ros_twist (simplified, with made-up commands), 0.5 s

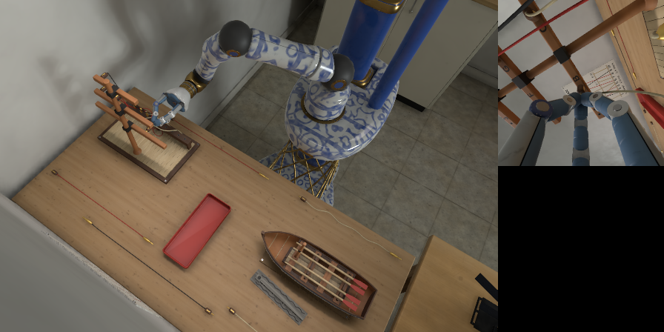R 455 -425 170, 100 0 0, 0 87 -49, 0, tips 0 -7 147, 6 4 147, -6 4 148. Base. Camera 884 164 1152, -42 -22 -88, -55 83 6

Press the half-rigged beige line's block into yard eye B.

twist: {linear: {x: 0.050, y: 0.000, z: 0.001}, angular: {x: 0.00, y: 0.00, z: 0.00}}
gripper: {position: 0.051}
thumb: {thumb_x: 0.000, thumb_y: 0.059, thumb_z: -0.049}
index: {index_x: -0.068, index_y: -0.040, index_z: -0.082}
middle: {middle_x: 0.069, middle_y: -0.040, middle_z: -0.082}
cmd_vel: {linear: {x: 0.000, y: 0.000}, angular: {z: -0.002}}
